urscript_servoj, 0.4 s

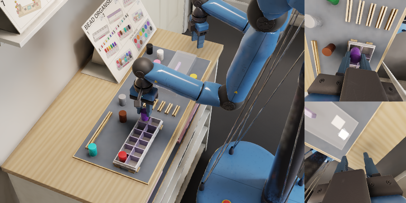R joints 0 -4 112 0 -108 -45, 404 -216 81, 0 0 -100, 70 -71 0, 46. L joints 8 4 104 0 -108 -98, 449 269 87, -1 0 -100, -100 0 1, 29. Torso joints 763. Base. Camera -40 1305 1344, 28 -63 -72, -92 -40 -1
servoj([-0.0007, -0.0729, 1.9556, -0.0020, -1.8851, -0.7810]) # right
rq_move(130) # right
servoj([0.1453, 0.0652, 1.8204, 0.0032, -1.8919, -1.7167]) # left
rq_move(176) # left
set_torso([0.763])
set_base([0.000, 0.000, 0.0000])

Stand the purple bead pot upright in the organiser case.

servoj([0.1443, 0.0465, 1.7482, -0.0007, -1.7938, -1.7101]) # left
rq_move(255) # left
set_base([0.000, 0.000, 0.0001])
